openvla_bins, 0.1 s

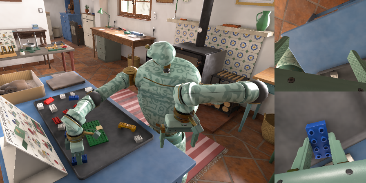R -255 296 798, -4 89 46, 33 44 -84, 30. L 151 196 682, -5 89 45, -99 -1 -10, 110. Base. Camera 664, 4 -89 -46

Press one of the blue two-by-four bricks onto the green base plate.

128 125 126 128 128 128 47 128 128 128 128 128 128 255 128 128 128
